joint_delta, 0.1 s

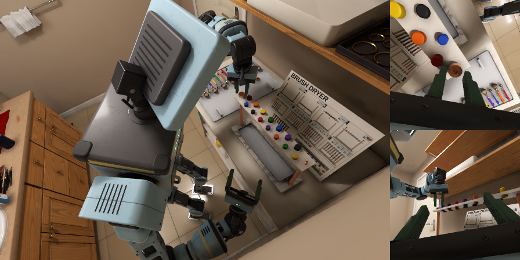R joints 19 29 -35 103 -9 58 -142, 356 -75 196, 18 71 68, 93 -35 13, 99. L joints 126 67 -90 131 107 -98 142, 338 285 288, 0 1 -100, -97 22 0, 30. Torso joints 475. Base. Camera 339 -307 906, -24 51 -82, 97 14 -20

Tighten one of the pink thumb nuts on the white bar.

L499501500499501501501500 B500500500
